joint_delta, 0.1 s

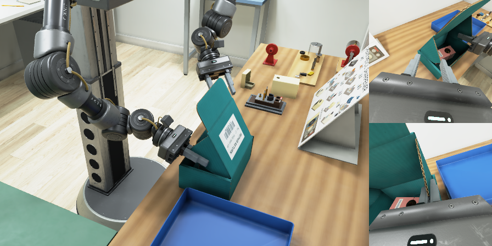R joints 34 47 -101 86 59 -29 -116, 568 -364 122, 97 0 -26, -1 -100 -3, 2. L joints 85 -7 -143 98 12 -56 -70, 515 -115 197, 64 -57 -52, -72 -68 -14, 50. Torso joints 931. Base. Camera 844 -1041 752, -37 73 -57, 89 46 2

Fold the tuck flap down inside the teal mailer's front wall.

R501500499500496499499498 L542571535484518681396500 B500500500
